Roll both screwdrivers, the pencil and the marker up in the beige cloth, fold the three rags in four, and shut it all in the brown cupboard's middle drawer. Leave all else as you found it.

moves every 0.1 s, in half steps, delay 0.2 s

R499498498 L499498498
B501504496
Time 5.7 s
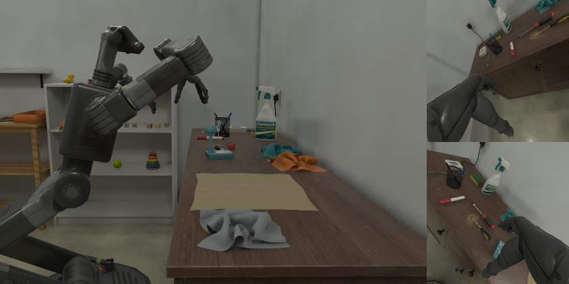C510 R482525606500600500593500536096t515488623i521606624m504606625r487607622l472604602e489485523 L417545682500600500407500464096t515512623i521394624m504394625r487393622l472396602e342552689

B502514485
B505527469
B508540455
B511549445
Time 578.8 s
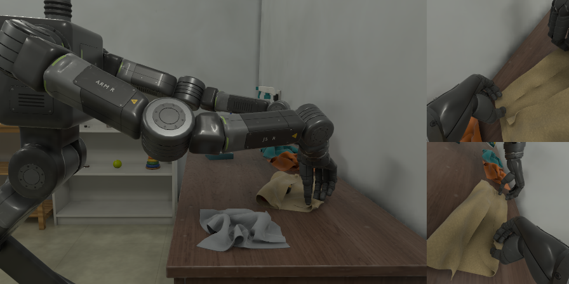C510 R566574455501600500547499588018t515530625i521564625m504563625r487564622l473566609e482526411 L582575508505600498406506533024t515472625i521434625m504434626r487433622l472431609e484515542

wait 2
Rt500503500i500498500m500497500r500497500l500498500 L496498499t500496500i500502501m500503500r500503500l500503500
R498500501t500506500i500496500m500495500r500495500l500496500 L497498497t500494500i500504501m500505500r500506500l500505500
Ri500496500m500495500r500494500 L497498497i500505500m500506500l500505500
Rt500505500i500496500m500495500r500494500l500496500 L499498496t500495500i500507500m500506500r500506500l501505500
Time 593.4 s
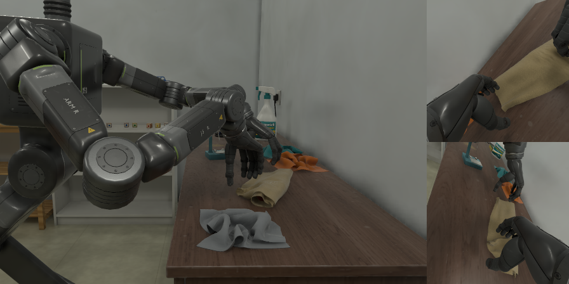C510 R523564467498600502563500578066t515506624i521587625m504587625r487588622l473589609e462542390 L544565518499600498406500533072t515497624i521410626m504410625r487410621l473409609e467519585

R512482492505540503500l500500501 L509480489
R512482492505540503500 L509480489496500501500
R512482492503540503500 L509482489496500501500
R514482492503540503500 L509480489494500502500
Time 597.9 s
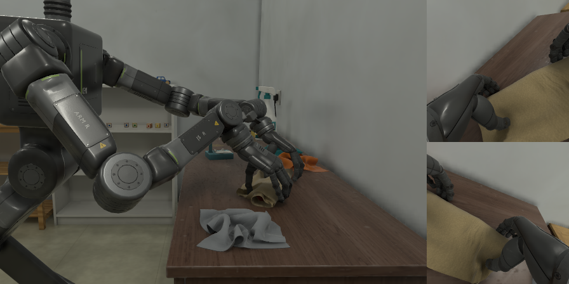C510 R539573461505599515595500468068t515505624i521588625m504588625r487589622l473590609e462551407 L557574502495598483405500533070t515496624i521411626m504411625r487410621l472408608e475524567

R498498501t500505500i500495500m500495500r500495500l500496500 L502494499504500507500t500494500i500504500m500505500r500506500l500507501
R498498501499502498500 L504492501506502515500
Rt500505500i500495500m500495500l499497500 L508490500508502521500i500504500m500505500r500506500l500506500
Rt500504500i500495500m500495500r500495500l499501499 L506492498508500521500t500495500i500504500m500505500r500505500l500504500
Rt500504500i500495500m500495500r500495500l499503498 L505492496506500515500t500495500i500504500m500505500r500505500l500505500
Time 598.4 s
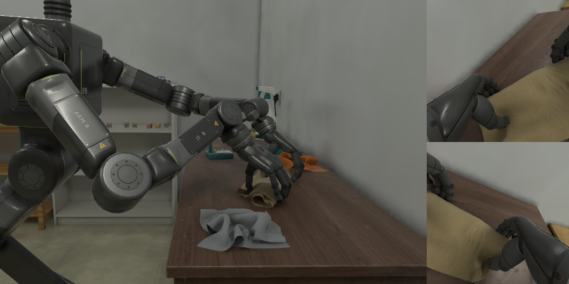C510 R539573461505599514594500467060t515509624i521584625m504584625r487585622l474584611e461551407 L557574502488598486406494533062t515491624i521414626m504415625r487415621l472415609e477521563

Rt500504500i500495500m500495500r500495500 L503496497i500504500m500505500r500505500l500505500
Rt500504500i500495500m500495500r500495500l499508498 L502498499t500496500i500505500m500505500r500505500l500505500
Rt500504500i500495500m500495500r500495500 L500500500499500496500t500496500i500505500m500505500r500505500l500505500e499496504
Rt500504500i500495500m500495500r500495500 L498500501495500489500t500496500i500505500m500505500r500505500l500505500
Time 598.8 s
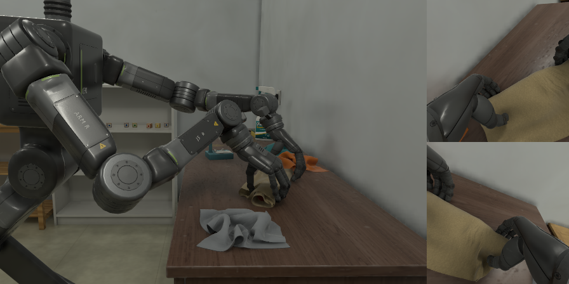C510 R539573461506599514594500467048t515514624i521577625m504577625r487578622l473584611e461551407 L558573502480597489407484533050t515486624i521420626m504422625r487421621l472421609e480519558

Rt500504500i500495500m500495500r500494500 L496502501493500483500t500496500i500506500m500505500r500505500l500505500
Rt500504500i500495500m500495500r500494500 L494504502493500481500t500496500i500506500m500505500r500504500l500505500
Rt500504500i500495500m500495500r500494500 L492504502494500481500t500496500i500506500m500505500r500504500l500505500
Rt500504500i500495500m500495500r500494500 Lt500496500i500506500m500505500r500504500l500505500
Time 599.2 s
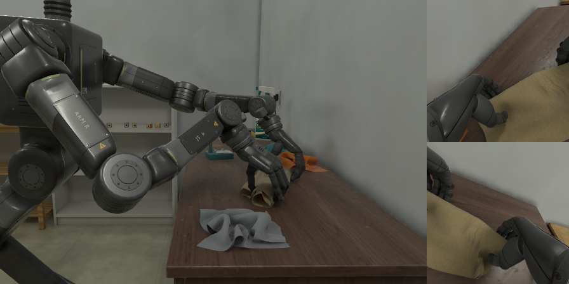C510 R539573461506599514594500467038t515518624i521571625m504571625r487571622l472590609e461551407 L559574502489598486406494533040t515482624i521427626m504428625r487427621l472428609e478521563

Rt500504500i500495500m500495500r500494500 L494504502t500496500i500506500m500505500r500504500l500505500
Rt500505500i500494500m500494500r500494500 L496504501t500496500i500506500m500505500r500504500l500505500
Rt500501500i500494500m500494500r500494499 Lt500495500i500506500m500505500r500504500l500505500
Ri500493499m500494499r500493499 Li500507500m500505500r500504500l500505500
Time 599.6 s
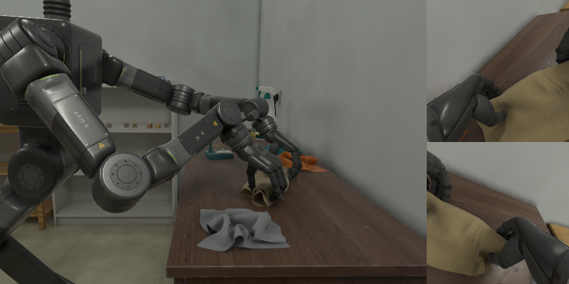C510 R539573461506599514594499467034t515519625i521568626m504567626r487566622l472590609e461551407 L558573502494599484406499533032t515480624i521433626m504433625r487432621l472433609e476522566

Ri500492499m500493499r500493499 Lt500494500i500507500m500506500r500504500l500505500
Rt499503499i500492499m500493499r500494500 Lt500499500i500507499m500506499r500504500l500505500
Rm500494499r500494500 Li500508499m500507499r500504500l500505500
Rt499504499i500498499m500493499r500493499 L496506501i500508499m500507499r500504500l501505500
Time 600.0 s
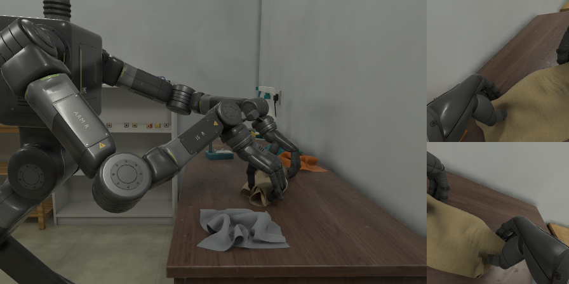C510 R539573461506599514594499467034t516514625i521564626m504562626r487560622l472590609e461551407 L558573502494599484406499533026t515479625i521439626m504437626r487437621l472439609e476522566

Rt499504500m500493499r500493499 L496506501500498500500i500507500r500504500l501505500
Rt499504500m500493499r501493499 Li500508499m500506500r500504500l500505500
Rt499509499i500496499m500497498r501497499 Li499509498m500506500r500504500l500505500
R498500501t500520498i500491498m501496497l501500500 Lm500507499r500505500l500505500
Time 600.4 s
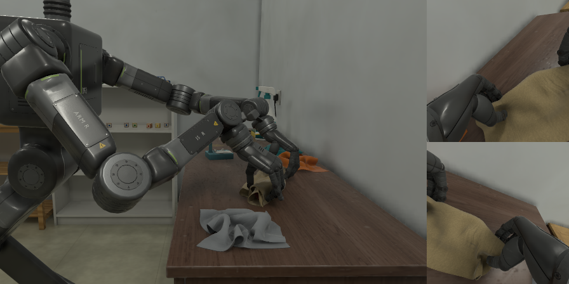C510 R539573461506599514594499467034t516511625i521562625m504558627r487555623l472590609e461551407 L558573502494599484406500533022t515480625i522445627m504443626r487441621l473446609e476522566

Rt501530495i499487496m501493496l501499500 Li499504499m500507499r500505500
Rt501532493i499486495 Lm500507499r500505500
Rm500491496 Lt501484498i499507498m500504498r500507500
Ri499485495m500490496r501494497l500498500 Lt501474494i499513495m501506496
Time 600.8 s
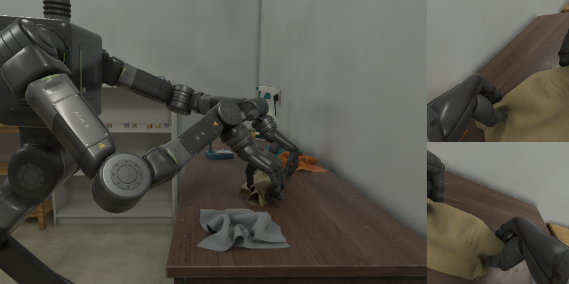C510 R539573461506599514594499467032t516513624i521561626m504559626r487557623l472589609e461551407 L558573502494599484405500533019t515482625i521449626m504448627r487447622l472451609e476522566

Rt501530494 Lt502465491i498517493m501509495
Lt502466490r502506497
Rt501530494i499483494m501488495l500498500 Lm501509496
Ri499482494 Lm501508497
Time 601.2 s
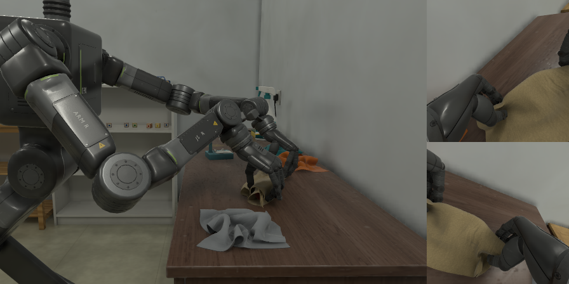C510 R539573461506599514594499467031t517515624i521562626m503560627r487557623l472587609e461551407 L558572502495598484406500533007t515475624i522456623m504451625r487452622l472451609e476522566

L497520503501500502500t502472491r501503499
Rt501530493l500498500 Lt501479494i497510495m500506497r500501499
R500498500500500500500r501495498 Lt501484497i497507497m500505498
Lt500490499i498505498m500504499r500499500
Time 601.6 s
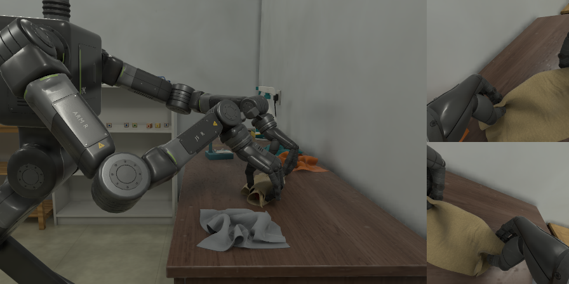C510 R539573461506599515594500467031t517515624i520562626m503559627r487556622l472585609e461551407 L558571502495598484406500533004t516471624i522453625m504452625r488453621l472451609e476521566

Rl501499500 Lt500492499i499505498
Rt500530493l501499500 Lt500491498
Lt500489498i499506498m500504498
Rl500499500 Lt500488497i499506498
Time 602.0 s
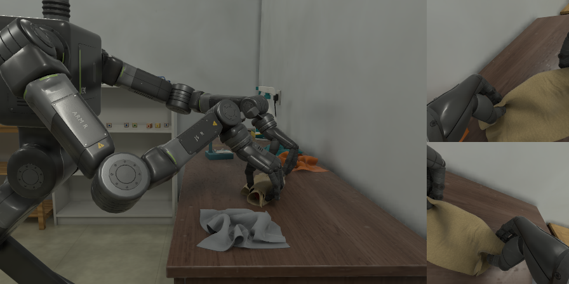C510 R539573461506599515594500467030t517515624i520562626m503559627r487556623l472583609e461551407 L558571502494598484406500533004t516472624i521453625m504452626r488452621l472451609e476521566

Lt501486497m500504498
Rl500499500 Lt500491498i500505498m501503498r500499500
Rl500499500
Rl500499500 Lt500490498
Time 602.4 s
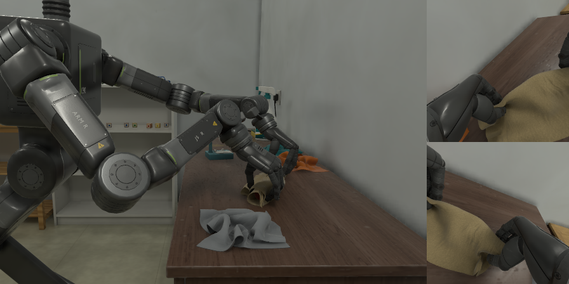C510 R539573461506599515594500467030t517515624i520562626m503559627r487557623l473582609e461551407 L558571502494598484406500533004t515472624i520453624m503452626r488452621l472451609e476521566

Ri500481493l500499500 Lt500489498m500504498
Rl500499500 Lt500487497i499505498
Rl500499500 Lt500486497i499506498
Rm502488494l500499500 Lt500487497i499505498
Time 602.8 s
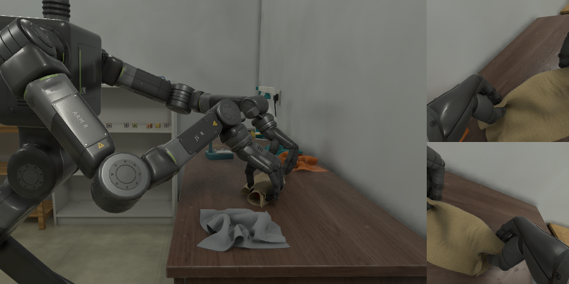C510 R539573461506599515594499467030t518515624i521562626m503559627r487557623l472581609e461551407 L558571502494598484406500533005t516472624i521453624m504452626r488451621l472451609e476521566

Rm502488495l500499500 Lt500490498i500504498r500499500
Rl500499500
Rl500499500
Rl500499500 Li499505498
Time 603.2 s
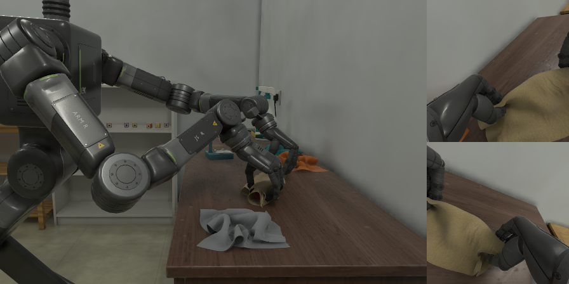C510 R539573461506599515594499467030t518515624i521562626m504559627r488557623l472580609e461551407 L558571502494598484406500533005t516472624i521452625m504452626r488451621l472451609e476521566

Rt499531493l500498500 Lr500499500
hold
Rm500487494 Lt500489498i499506498
Rl500498500 Lt500488497
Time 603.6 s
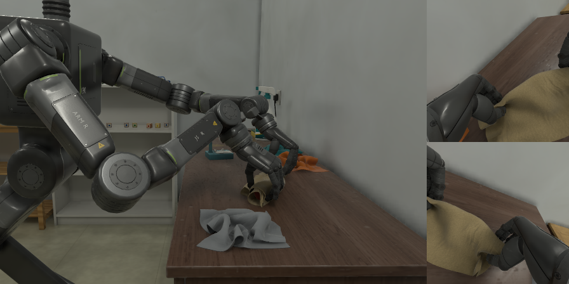C510 R539573461506599515594499467030t518515624i521562626m505559627r488557623l472578609e461551407 L558571502494598484406500533005t516472624i521452625m504452626r488450621l472451609e476521566

Lt500487497i499507497
Lt500486497i499508497m501505498
Rl500498500 Lt501485497
Lt501483496i499509496
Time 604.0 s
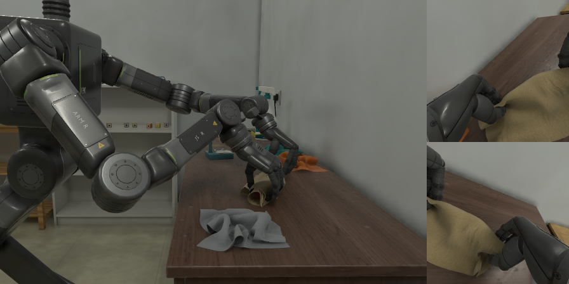C510 R539573461506599515594499467030t518515624i521561626m504559627r487556623l472576609e461551407 L558571502494598484406500533004t516472624i521452625m504452626r488450621l472451609e476521566

Lt501483495m500505497
Rl500498500 Lt501482495i499510496m500506497
Lt501481494i500511495
hold
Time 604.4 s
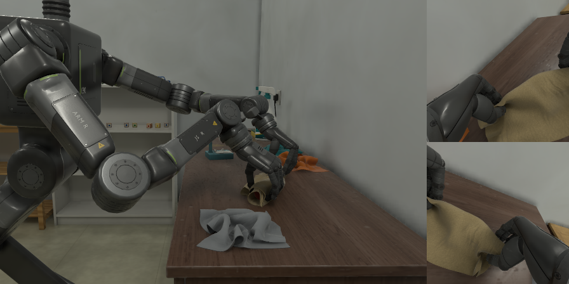C510 R539573461506599515594499467030t518515624i521561626m504559627r487556623l472574609e461551407 L558571502494598484406500533003t516470624i520452625m503452626r488450621l472451609e476521566

Rl501498500 Lt501480494i499512495r500501500
Lt501479493m502507496
Lt501478493
Rl500499500 Lt501477492i498513494r500501499
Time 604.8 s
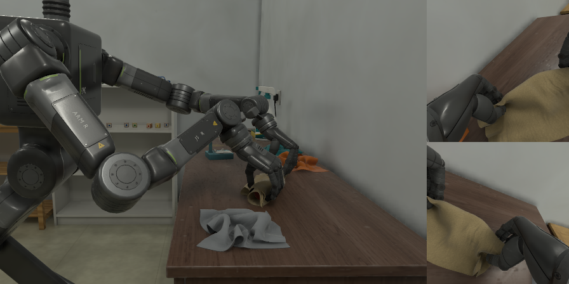C510 R539573461506599515594499467030t519515624i521561626m504559627r488556623l473572609e461551407 L558571502494598484406500533002t516470624i522453625m503452626r488450621l472451609e476521566

Lt501476492m500508496
Rl500499500 Lt502475491i499514493
Rl500499500 Lt502475491
hold
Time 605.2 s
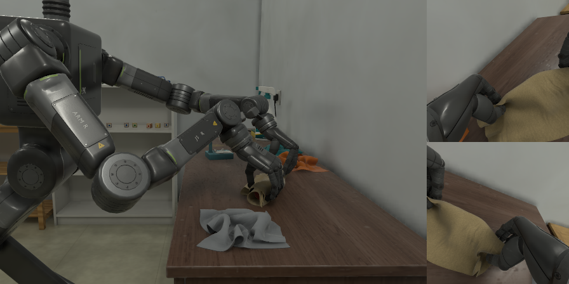C510 R539573461506599515594499467030t519515624i521561626m504559627r488556623l472571609e461551407 L558571502494598483406500533002t516469623i518452625m502453626r488451620l472451609e476521566

Rl500499500
Rl500499500
hold
Rl500498500
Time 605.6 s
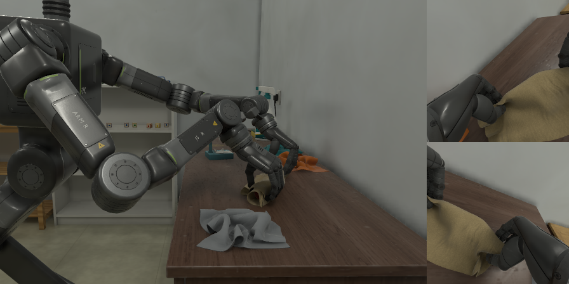C510 R539573461506599515594499467030t520515624i521561626m504559627r488556623l472570609e461551407 L558571502494598484406500533001t517469623i521452625m502453625r488451620l472451609e476521566

hold
hold
Rl500498500
hold
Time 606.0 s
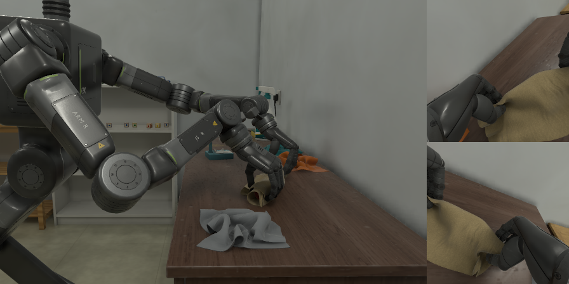C510 R539573460506599515594499467030t520515624i521561626m504559627r488556623l472568609e461551407 L558571502494598484406500533001t517469623i521452625m502453625r488451620l472451609e476521566

hold
Rl501498500 L495522504t500482494i499508496m502502497r500495501l499495501
L493520504t499497499i500491501m501487501r499486502l498484501
L493520506502498501500t498510501i500477501m500476501r499477502l500476500
Rl500499500 L493516506t498515501i499478500m501474501r500484501l500480500
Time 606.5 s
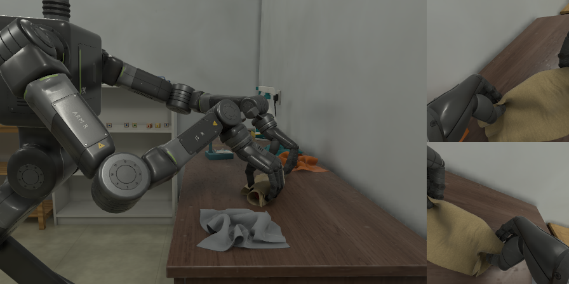C510 R539573460506599515594500467030t520515624i521562626m504559627r488556623l473566609e461551407 L558571502494598484406500533003t517467623i522449625m503450625r488446621l471446610e476522567

Ri499481493l500499500 L491512507506500498500t497517502i499481499m502480499r501490500
L493498504507500494500t499509501m501491499r500493500l501493499
Rl500499500 L491492505509500493500t499505500i500496500m500498499
Rl500499500 L491492505509500493500t500499500m499501500
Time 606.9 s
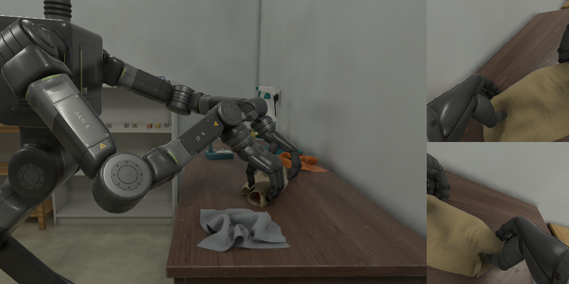C510 R539573461505599515594500467030t520515624i521561626m504559627r487557623l473565609e461551407 L557574503495599487405499533044t515483624i520425625m505423625r488428622l471425610e475522568

Rl500499500 L493494504
Rl500499500 L495496504503500497500
Rl500499500 Lt500499500
Rl500499500 L496498501502500499500
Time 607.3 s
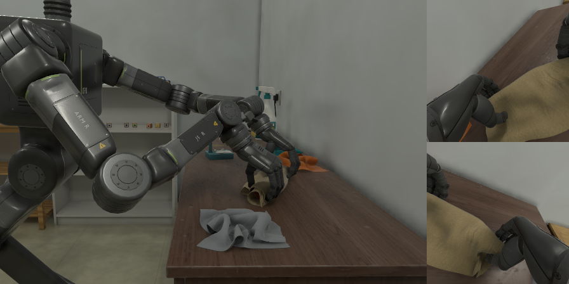C510 R539573461506599514594500467030t520515624i521561626m504559627r487557623l473563609e461551407 L556573504498600491405501533043t515482624i521424625m504424625r487425622l472423609e475522569

Rl500499500
Rt498532492l500499500 L498498499
Rl500499500
Rl500499500
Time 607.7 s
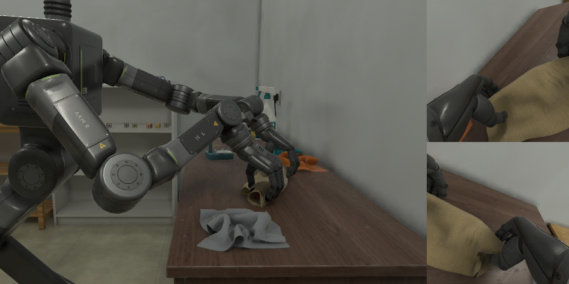C510 R539573461505599514594500467030t520515624i521561626m504559627r487557623l472562609e461551407 L556573504498600492405501533043t515482624i521424625m504424625r487425622l472423609e475522569

Rl500499500
Rm501487494l500499500
Rl500499500
Ri499480493m501486494l500499500
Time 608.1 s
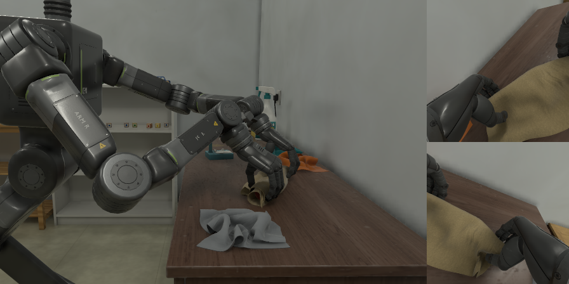C510 R539573461505599514594500467030t520515624i521561627m504559627r487557623l472561609e461551407 L556573504498600492405501533043t515482624i521424625m504424625r487425622l472423609e475522569

Rl500499500
Rl500499500
Rt497532492l500499500
Rl500499500
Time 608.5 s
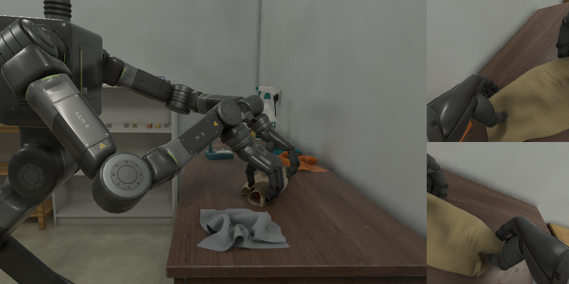C510 R539573461505599514594500467030t520515624i521561627m504559627r488556622l472560609e461551407 L556573504498600492405501533043t515482624i521424625m504424625r487425622l472423609e475522569

Rl501499500
Rt498533492l501499500
Rl500499500 L498500499
Ri499480493 L498502499
